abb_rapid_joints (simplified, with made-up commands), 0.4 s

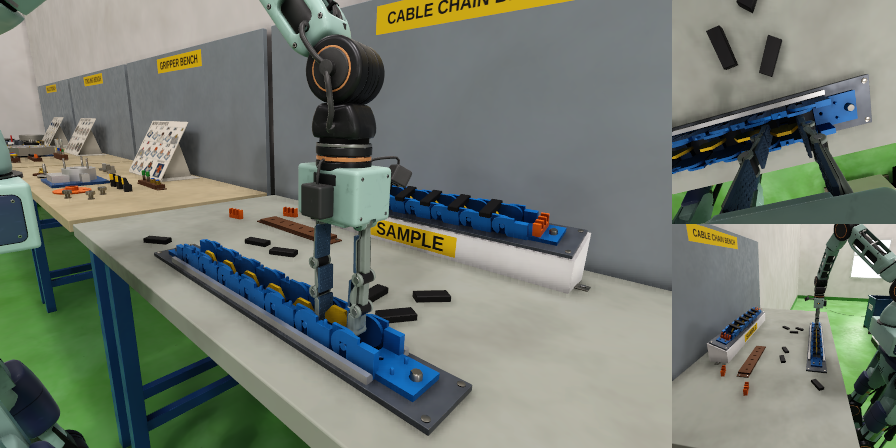R joints 27 45 -29 104 32 39 -74, 352 -368 52, 0 0 -100, 0 -100 0, 45. Torso joints 425. Base. Camera 39 -666 282, 69 68 -26, 70 -71 2
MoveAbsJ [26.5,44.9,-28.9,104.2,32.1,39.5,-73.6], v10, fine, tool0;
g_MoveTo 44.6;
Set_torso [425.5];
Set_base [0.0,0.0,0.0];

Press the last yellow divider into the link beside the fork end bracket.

MoveAbsJ [26.9,45.6,-28.2,104.2,32.4,38.6,-74.2], v20, fine, tool0;
g_MoveTo 34.9;
Set_base [0.1,0.0,0.0];
